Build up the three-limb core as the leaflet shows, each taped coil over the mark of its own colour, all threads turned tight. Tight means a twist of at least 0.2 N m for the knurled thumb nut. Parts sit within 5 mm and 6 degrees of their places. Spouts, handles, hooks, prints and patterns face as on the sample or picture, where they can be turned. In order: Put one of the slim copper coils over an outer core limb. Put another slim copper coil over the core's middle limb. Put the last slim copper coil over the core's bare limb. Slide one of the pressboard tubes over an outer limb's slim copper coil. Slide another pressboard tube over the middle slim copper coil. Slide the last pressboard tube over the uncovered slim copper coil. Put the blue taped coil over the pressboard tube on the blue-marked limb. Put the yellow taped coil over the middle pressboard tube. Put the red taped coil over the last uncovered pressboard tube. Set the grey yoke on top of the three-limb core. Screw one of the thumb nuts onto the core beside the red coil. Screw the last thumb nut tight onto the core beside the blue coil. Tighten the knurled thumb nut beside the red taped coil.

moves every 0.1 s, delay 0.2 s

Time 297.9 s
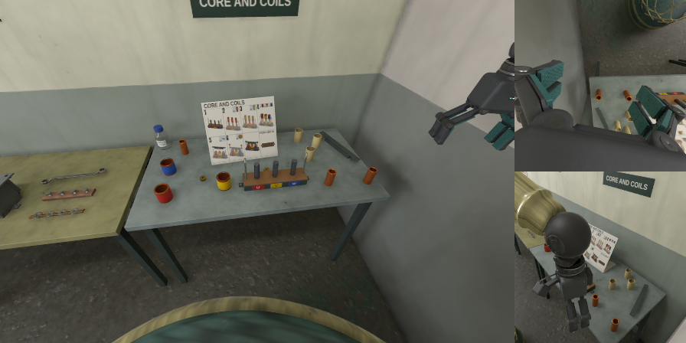C543 R624574350500600501402500518112e537466283

hold
Re505497496
Re514493489
Re519490484
Re518491486
R499499500
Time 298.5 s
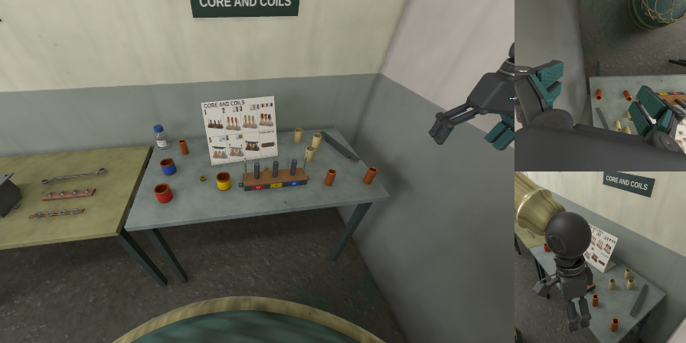C543 R624574350501600501402500519112e540465280

hold
hold
hold
hold
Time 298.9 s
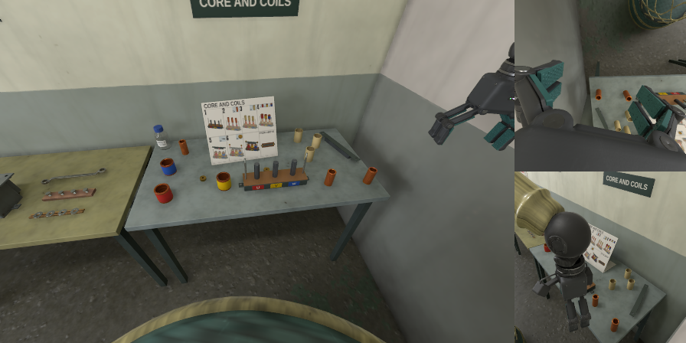C543 R624574350501600501402500519112e545462277

B503500506
B510500520
R499500502 B518501538
R498501504 B524501553
B529502560
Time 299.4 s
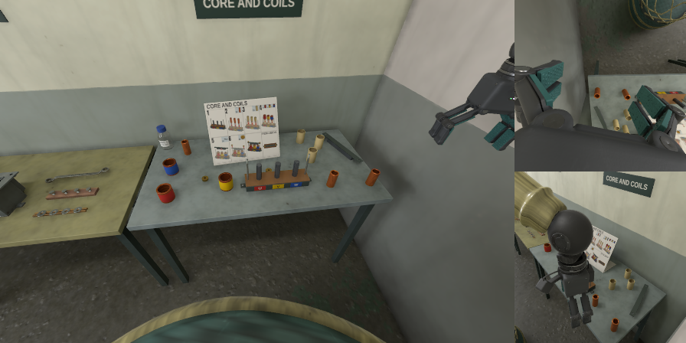C543 R624574350500600501402500519112e544463278

B531502564
R499500501 B530502562
B526501555
B521501542
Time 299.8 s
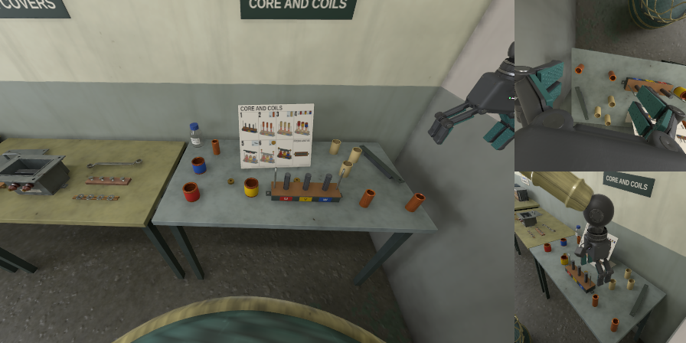C543 R624574350500600501402500519112e544463277

R501498497 B513501526
hold
R501499496
R501499497
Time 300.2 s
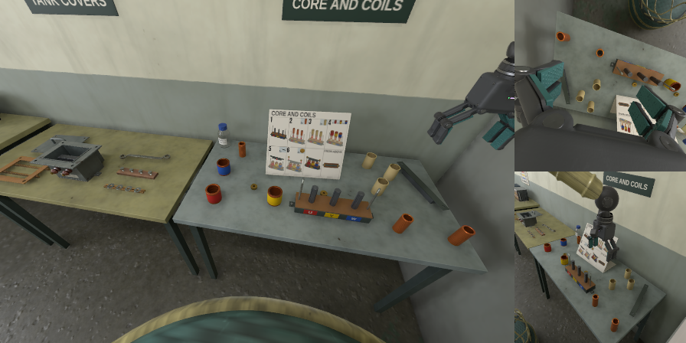C543 R624574350501600500402501519112e544463277

hold
hold
hold
hold
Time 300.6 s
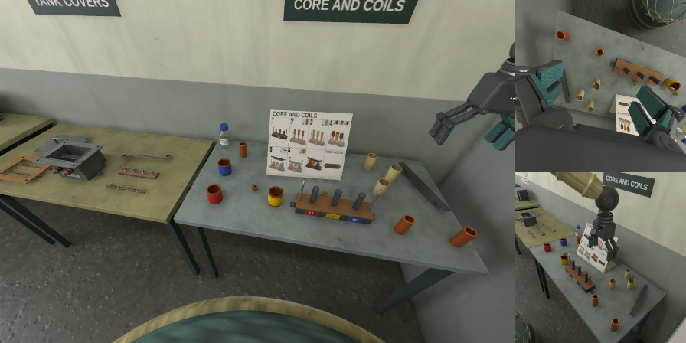C543 R624574350500600501402500519112e544462277

hold
R505507498500494500460
R511515495500488500460
R517521494500484500460
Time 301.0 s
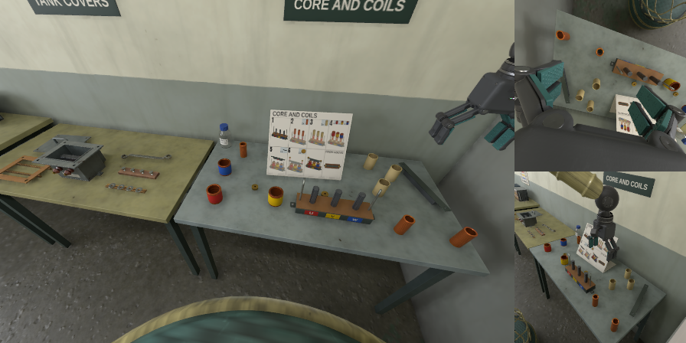C543 R624574350500600501402500519112e545462277

R518523494500482500465
R517524493500481500500
R518524492500480500500
R518524493500480500500e536502498
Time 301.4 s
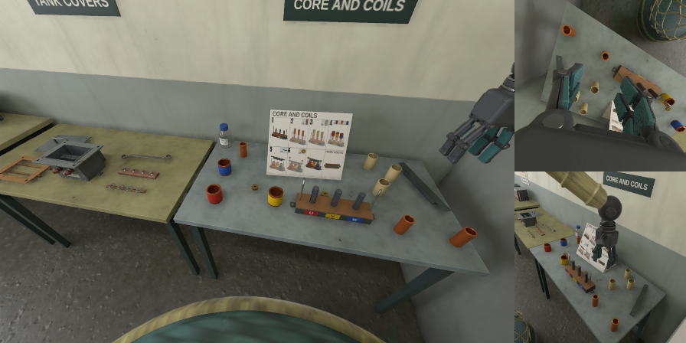C543 R630582348500600500400500497056e556462276

R518524494500481500500e535504499
R518524494501481500500e535505498
R518524493501481500500
R518524492500481500500
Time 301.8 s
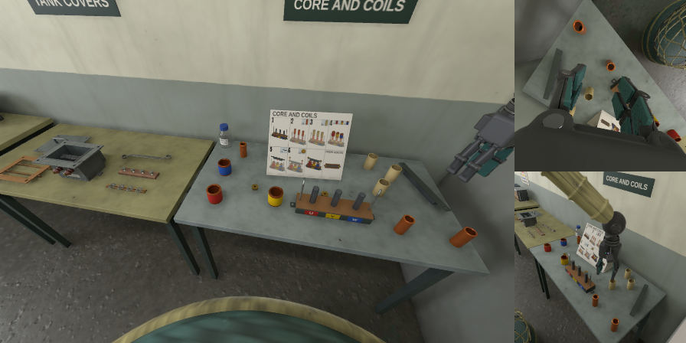C543 R638593345500600500405500468057e573463275

R518524493500481500500
R518524494500481500500
R518524493500481500500
R518524493501481499500
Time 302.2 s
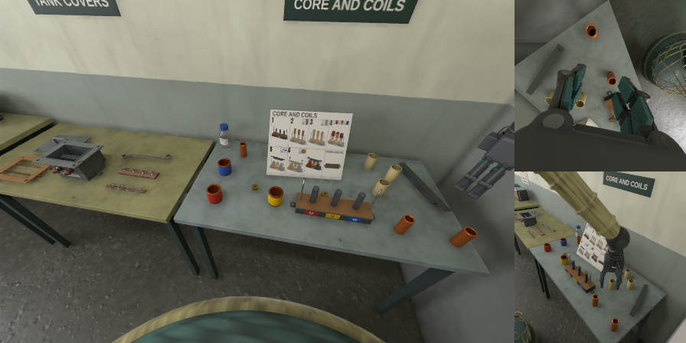C543 R647604342499600500419500442057e589465273

R518525493501481499500
R518525493500481500500
R518525493500481500500
R518526493500482500500
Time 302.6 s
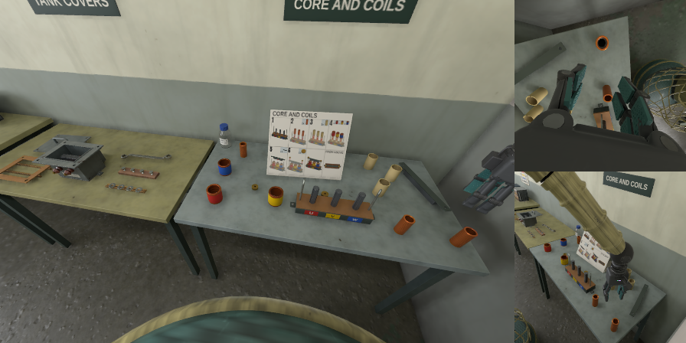C543 R656616338500600500442500419057e608472271

R517526493500482500500
R516525494500482499500e526516500
R515524494500484499500e523515501
R510517496500489500500e517511501
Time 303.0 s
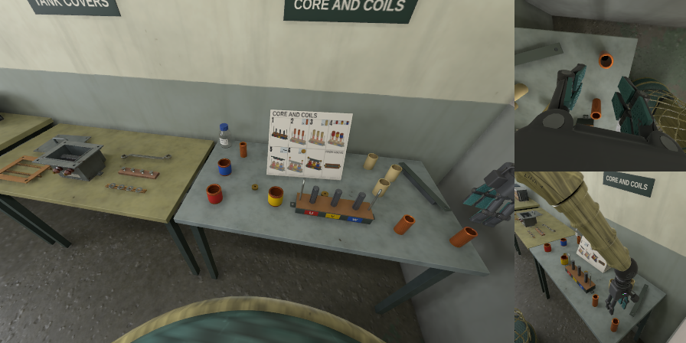C543 R663627335499600500466500406057e621479270

R505510498501494500500
R501504499
R500501500500499499500
hold
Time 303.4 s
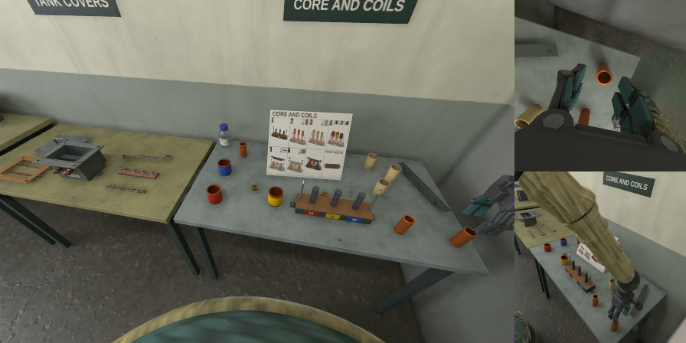C543 R667634334499600500480500402057e626483270

R499499500500500500500
R499500499
R498503498
R497506496
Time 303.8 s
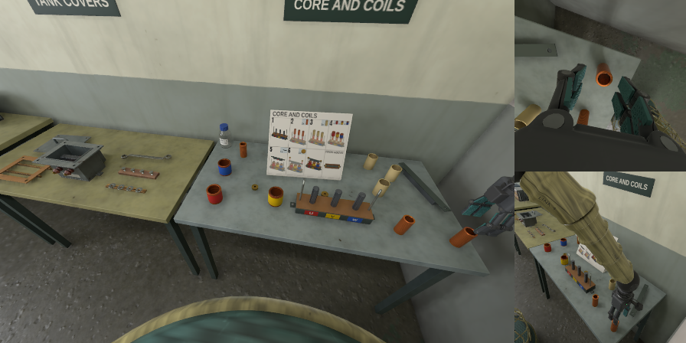C543 R667635334500600500481500402057e626483270

R497507495
R497508495501500500500
R498515497
R499521499
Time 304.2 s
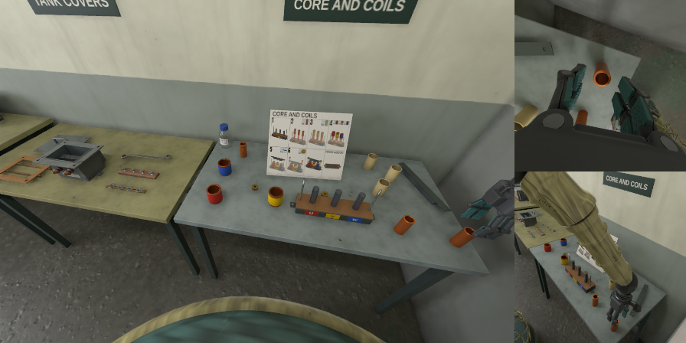C543 R667637332500600500481500402057e627483271

R500522500
R500519500
R499512500
R499507500
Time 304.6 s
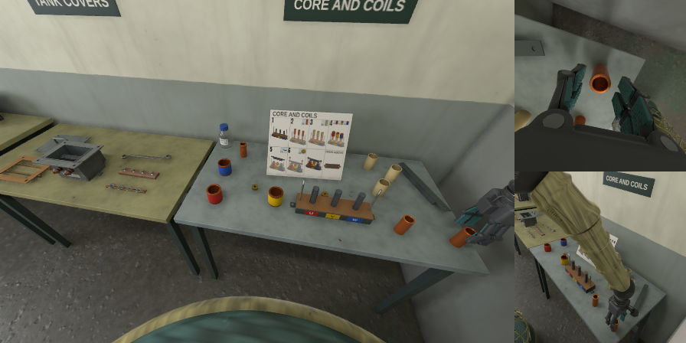C543 R666645332500600501481501402057e630487274

R499503500
hold
hold
hold
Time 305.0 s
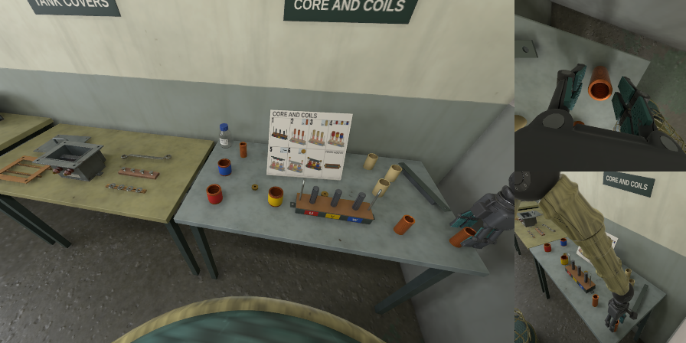C543 R666649332500600501481501402057e632490276

hold
R500500500500500500472
hold
hold
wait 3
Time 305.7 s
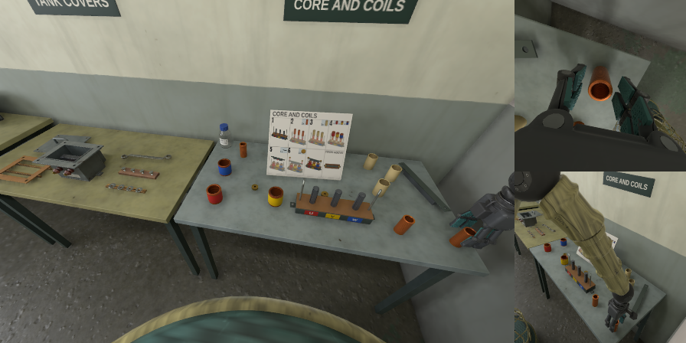C543 R666649332500600501481501402053e632490276

R499498500
R499489500
R497477501500500500494
R490464504
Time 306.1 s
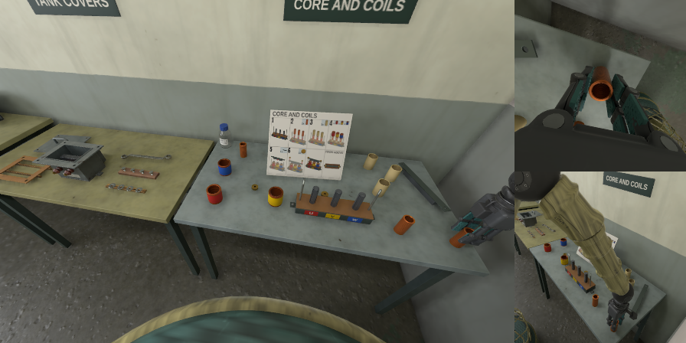C543 R666648331500600501481501402033e631489275

R480456507
R470456511e466473492
R463459514e463475496
R458464516499500500500
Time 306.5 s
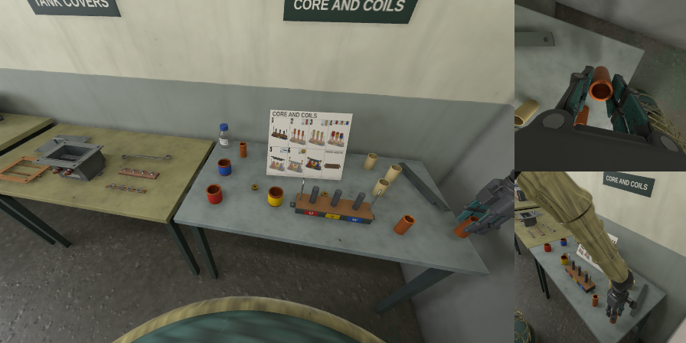C543 R660634334500600501481501402033e625482270

R456467517
R454471517
R452474518
R451477518
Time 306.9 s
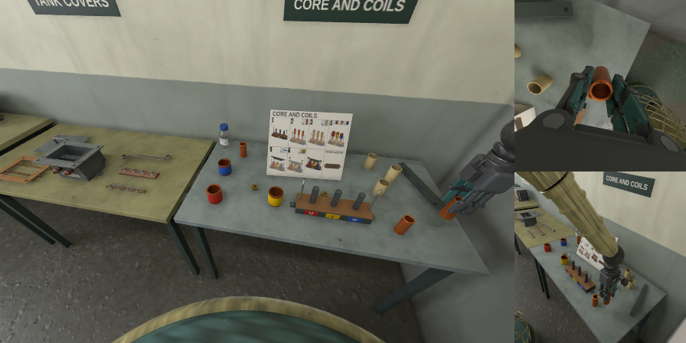C543 R642619341500600500481500402033e609472269

R450479519e464489504
R449482520e464491506
R448484520500500500500
R448489520
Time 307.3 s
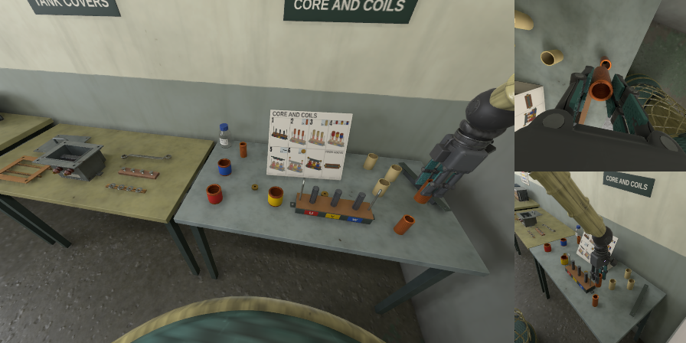C543 R619609350500600500481500402033e590465271

R448495520
R451506519
R457515517
R471521511
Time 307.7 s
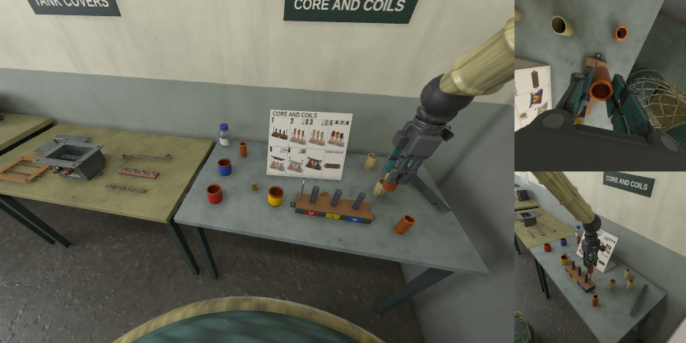C543 R599606358500600500481500402033e579463274

R486521505e493509520
R496516501e498507514
R499510501e501505508
R499504500e502503504
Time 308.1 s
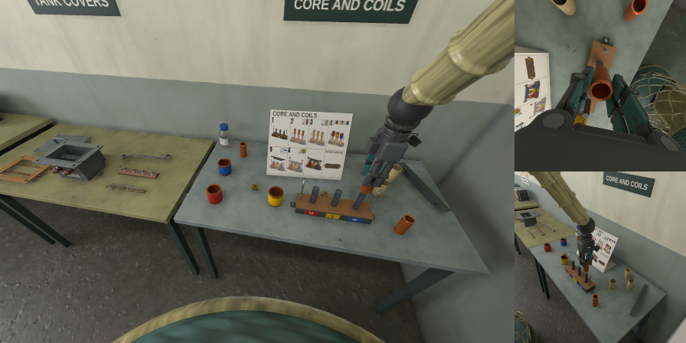C543 R589616362500600500481500402033e573467284

hold
hold
hold
R501501500
R502503501500500501500
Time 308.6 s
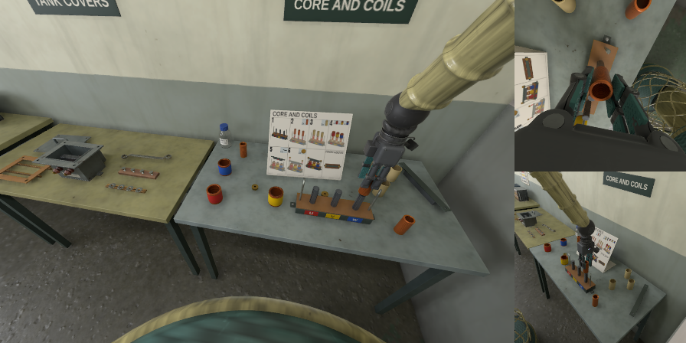C543 R589617362500600500481500402033e573468285

R501504501
R500504500
R499504500
R499506500
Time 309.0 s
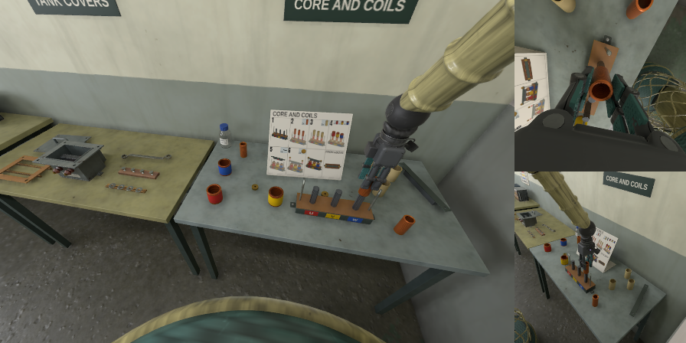C543 R589619362499600500481500402033e575469287

R500512500
R500519499
R500525499
R499529500
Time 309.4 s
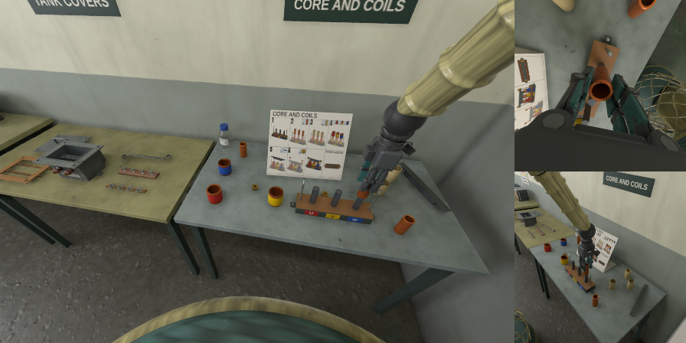C543 R590624362499600500481500402033e576471291

R499528500
R500523499
R500515499
R500510499
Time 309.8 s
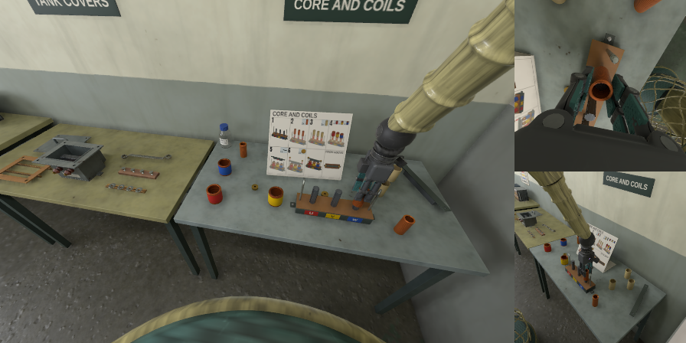C543 R589636362499600500481500402033e578477299

R499504500
hold
hold
R500500500
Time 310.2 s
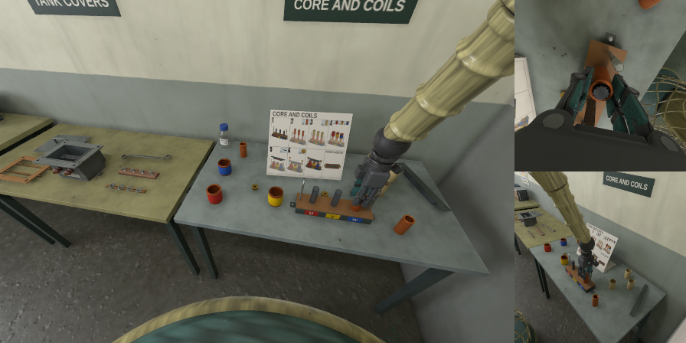C543 R590640362499600500481500402033e579479301

R500499500
hold
hold
hold
R499500500500500500524
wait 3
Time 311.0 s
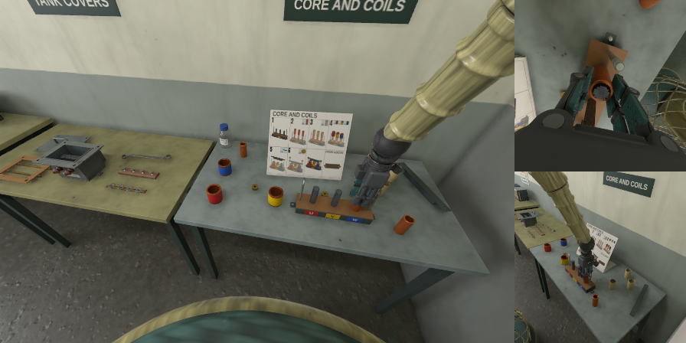C543 R589640362499600500481500402039e579479301

R500499500
R500493500
R501484500
R503472499
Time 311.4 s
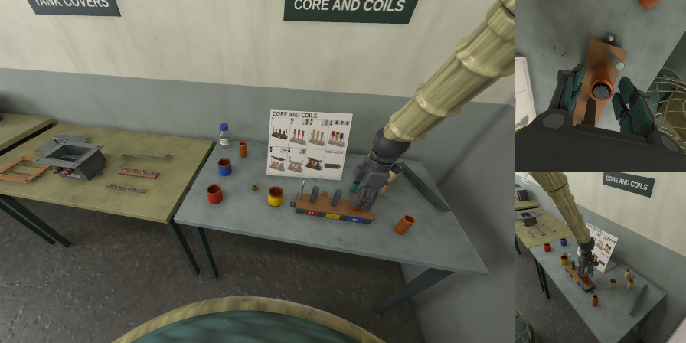C543 R589640362499600500481500402057e579479301

R506461497
R514458493
R524461488
R534474483e512487471
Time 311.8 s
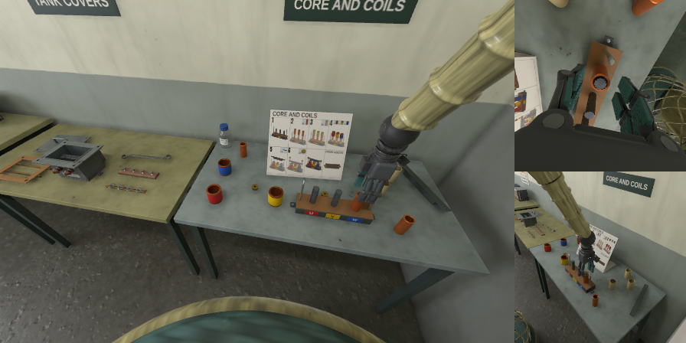C543 R591629362499600501481500402057e579473292

R541488480e517493479
R544503479499500499500e524500488
R543515479
R539526481
